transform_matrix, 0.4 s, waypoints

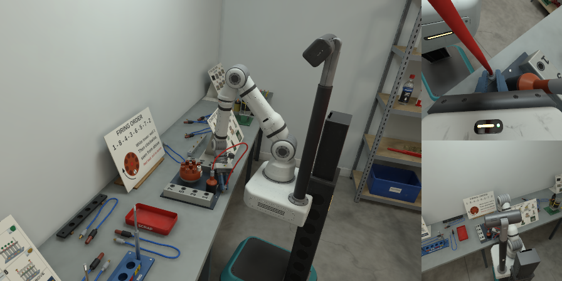R 278 165 832, -45 50 -74, 43 85 31, 17. Base. Camera -206 1300 1716, 40 -79 -45, -87 -48 6
matrix: -0.781 0.430 -0.453 0.278 0.176 0.847 0.501 0.165 0.599 0.311 -0.738 0.832; gripper: 0.017
base: 0.000 0.000 0.000

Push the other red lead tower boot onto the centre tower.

matrix: -0.622 0.751 -0.222 0.347 0.555 0.623 0.551 0.137 0.552 0.220 -0.804 0.908; gripper: 0.000
